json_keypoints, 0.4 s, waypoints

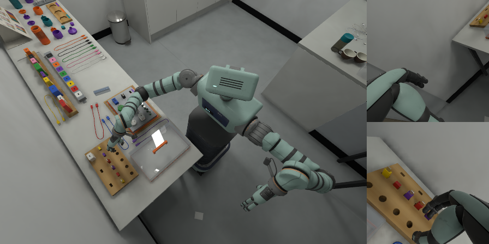R 623 -238 118, -2 0 -100, 100 -6 -2, 36, tips 13 16 104, 20 64 105, 5 64 105. L 351 371 306, 0 0 -100, -100 0 0, 81, tips 13 10 103, 18 -89 104, 3 -90 105. Base. Camera 596 174 1019, -34 -28 -90, -72 69 6
{"right": {"points": [624.9, -238.4, 237.7, 595.0, -236.6, 118.3, 650.5, -240.0, 117.2], "thumb": [12.7, 15.6, 104.0], "index": [19.7, 63.7, 105.4], "middle": [5.3, 63.9, 105.1]}, "left": {"points": [351.5, 371.0, 425.6, 301.1, 370.6, 305.6, 401.7, 370.7, 305.6], "thumb": [12.7, 10.4, 103.3], "index": [17.8, -89.1, 104.3], "middle": [3.4, -89.6, 105.2]}, "base": [0.0, 0.0, 0.000]}

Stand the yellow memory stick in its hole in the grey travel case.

{"right": {"points": [714.0, -105.5, 207.8, 686.1, -104.8, 87.8, 741.8, -106.8, 87.8], "thumb": [12.8, 15.3, 104.0]}, "left": {"points": [351.7, 372.1, 425.4, 301.4, 371.7, 305.4, 402.0, 371.8, 305.5]}}
